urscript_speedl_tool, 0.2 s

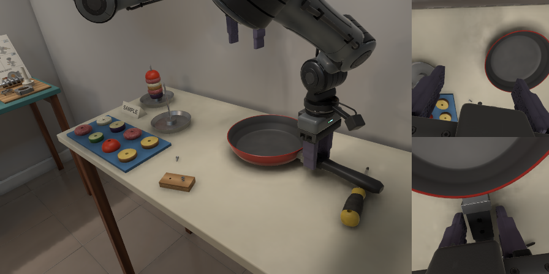R 211 439 596, 0 100 0, 78 0 62, 43. L 84 213 853, 0 100 0, 56 0 -83, 94. Base. Camera 475, -6 51 86, 99 12 0

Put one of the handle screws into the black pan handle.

speedl(in_tool([0.002, 0.000, -0.045, 0.00, 0.00, 0.00]), a=5) # right
rq_move(139) # right
speedl(in_tool([0.000, 0.000, 0.000, 0.00, 0.00, 0.00]), a=5) # left
rq_move(0) # left
set_base([0.000, 0.000, 0.00])
